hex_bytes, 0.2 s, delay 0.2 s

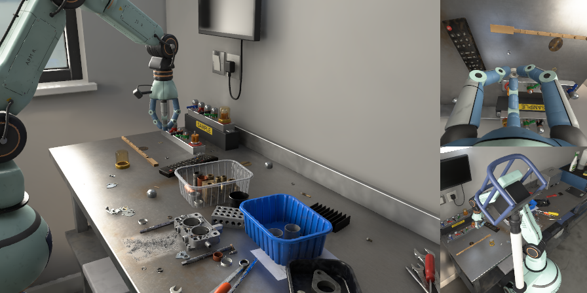R -174 378 1262, 0 100 0, -12 0 99, 13, tips 0 -15 146, 13 7 146, -13 7 146. Base. Camera 488, 0 34 94, 100 -1 0

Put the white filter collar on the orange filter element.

65A8E78497F3801879FFF800800800800800800800800800800800800
